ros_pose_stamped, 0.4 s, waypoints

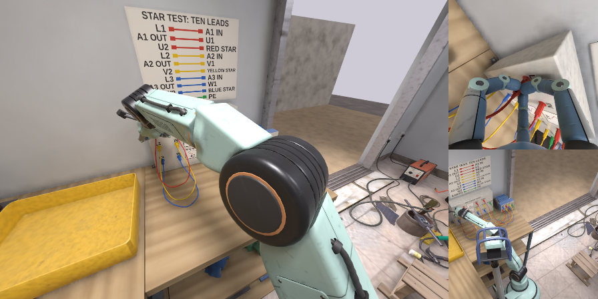R 716 202 1059, 78 1 -62, 33 -86 39, 5, tips 0 -13 133, 4 1 129, -12 7 133. Base. Head -24 30. Camera 100 173 1307, 79 -35 -51, -41 -91 0
pose: {position: {x: 0.7159, y: 0.2022, z: 1.0592}, orientation: {x: 0.867, y: 0.240, z: 0.422, w: 0.109}}
gripper: {position: 0.0050}
thumb: {thumb_x: 0.0000, thumb_y: -0.0133, thumb_z: 0.1330}
index: {index_x: 0.0037, index_y: 0.0014, index_z: 0.1288}
middle: {middle_x: -0.0125, middle_y: 0.0067, middle_z: 0.1326}
base: {forward: 0.0000, left: 0.0000, turn_left: 0.000}
head: {pan: -0.420, tilt: 0.532}

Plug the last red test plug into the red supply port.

pose: {position: {x: 0.7181, y: 0.2017, z: 1.0599}, orientation: {x: 0.867, y: 0.240, z: 0.422, w: 0.109}}
gripper: {position: 0.0000}
thumb: {thumb_x: 0.0000, thumb_y: -0.0063, thumb_z: 0.1280}
index: {index_x: 0.0028, index_y: 0.0004, index_z: 0.1289}
middle: {middle_x: -0.0045, middle_y: 0.0007, middle_z: 0.1266}
head: {pan: -0.419, tilt: 0.532}
